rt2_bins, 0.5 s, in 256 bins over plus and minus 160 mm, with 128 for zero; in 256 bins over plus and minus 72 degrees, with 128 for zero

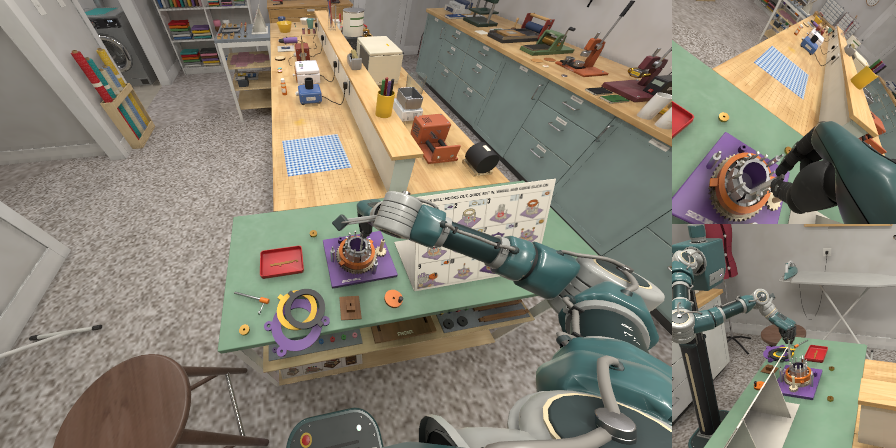R 523 -161 205, 6 2 -100, 100 0 6, 0, tips 15 38 124, 16 57 126, 7 45 63, -10 42 56, -22 42 51. Base. Head -10 50. Camera 130 -17 731, 63 -11 -77, -18 -98 0

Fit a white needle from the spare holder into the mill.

0 128 128 115 128 128 127 255 128 128 128 128 128 128 128 128 128 128 128 128 128 128 128 128 128 128 128 128
